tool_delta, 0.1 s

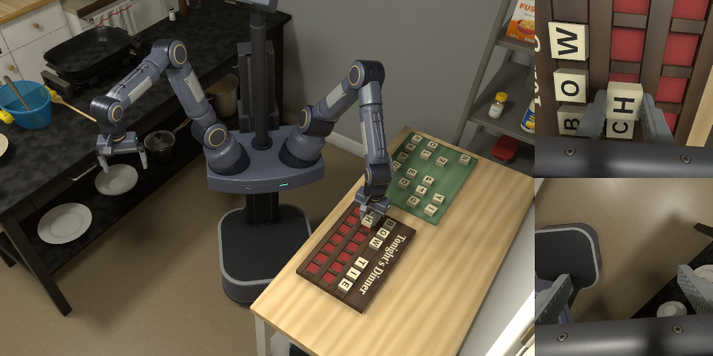R -465 1039 1061, 0 100 0, -99 0 -12, 110. L 325 1272 1023, 0 100 0, -80 0 60, 33. Base. Camera 1338, -1 72 69, 100 2 0

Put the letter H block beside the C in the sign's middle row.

R500500500 L503500505500500500491 B500500500
